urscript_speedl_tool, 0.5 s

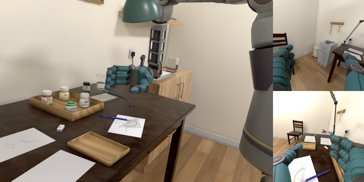R -43 278 1059, -52 7 -85, -85 -11 51, 118, tips 0 -82 232, 37 64 234, 0 64 234, -37 64 234. L 329 247 172, -98 7 -18, -19 -11 98, 202, tips 0 120 232, 37 -117 234, 0 -117 234, -37 -117 234. Camera 460, 3 27 96, 99 -12 0

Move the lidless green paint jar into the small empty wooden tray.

speedl(in_tool([-0.013, 0.018, 0.024, 0.03, -0.10, 0.06]), a=5) # right
rq_move(149) # right
set_thumb([0.000, 0.034, 0.000]) # right
set_index([0.000, -0.019, 0.000]) # right
set_middle([0.000, -0.019, 0.000]) # right
set_ring([0.000, -0.019, 0.000]) # right
speedl(in_tool([0.000, 0.000, 0.000, 0.00, 0.00, 0.00]), a=5) # left
rq_move(0) # left
set_thumb([0.000, 0.000, 0.000]) # left
set_index([0.000, 0.000, 0.000]) # left
set_middle([0.000, 0.000, 0.000]) # left
set_ring([0.000, 0.000, 0.000]) # left
